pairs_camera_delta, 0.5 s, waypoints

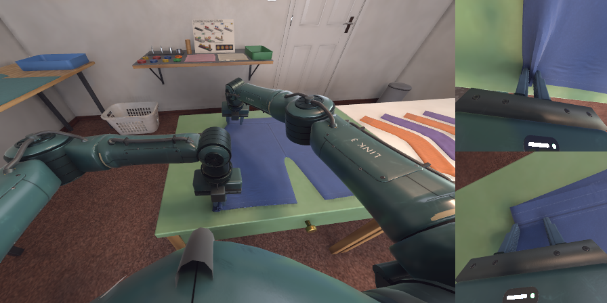R 34 -142 729, 2 37 93, 100 1 -3, 50. L -23 143 434, 0 73 69, 100 -4 4, 11. Base. Head -9 43. Camera 553, 0 -73 -68

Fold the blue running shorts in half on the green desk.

R: position x=+0 y=+3 z=+7 | L: position x=-1 y=+3 z=+1 rotation rx=-0.2 ry=-0.2 rz=+0.2 grip=-5 | base forward=+0 left=+0 turn_left=+0.0
